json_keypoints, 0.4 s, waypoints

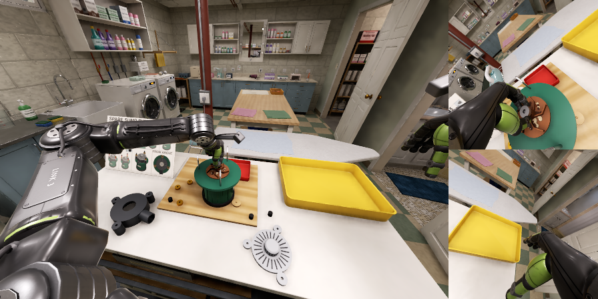R 578 -238 1209, -1 0 -100, 100 -4 -1, 96, tips 15 -12 123, 21 106 124, 4 106 125, -13 107 122, -28 104 102. L 500 283 1056, -1 0 -100, -96 -28 1, 17, tips 15 -31 124, 24 -63 125, 6 -63 124, -10 -41 58, -21 -40 52. Base. Camera 102 42 1424, 74 39 -55, 47 -88 0
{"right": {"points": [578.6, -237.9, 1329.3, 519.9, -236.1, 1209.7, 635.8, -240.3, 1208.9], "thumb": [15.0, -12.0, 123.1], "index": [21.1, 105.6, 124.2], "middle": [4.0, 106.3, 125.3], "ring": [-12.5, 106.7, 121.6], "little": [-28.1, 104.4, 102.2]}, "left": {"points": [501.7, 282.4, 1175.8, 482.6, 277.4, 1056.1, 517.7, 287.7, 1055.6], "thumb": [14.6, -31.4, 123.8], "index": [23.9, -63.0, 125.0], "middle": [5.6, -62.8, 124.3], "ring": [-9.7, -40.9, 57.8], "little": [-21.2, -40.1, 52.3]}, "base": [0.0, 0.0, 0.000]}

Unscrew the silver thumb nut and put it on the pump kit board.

{"right": {"points": [578.5, -238.8, 1328.9, 519.7, -236.9, 1209.3, 635.6, -241.1, 1208.5]}, "left": {"points": [501.4, 281.0, 1177.8, 496.1, 272.8, 1057.7, 504.2, 293.0, 1058.0], "thumb": [18.1, -50.1, 117.8], "index": [21.9, -52.1, 122.0], "middle": [5.5, -53.9, 120.6], "ring": [-10.6, -42.3, 56.0], "little": [-21.1, -40.8, 51.7]}, "base": [-0.1, -0.1, 0.000]}
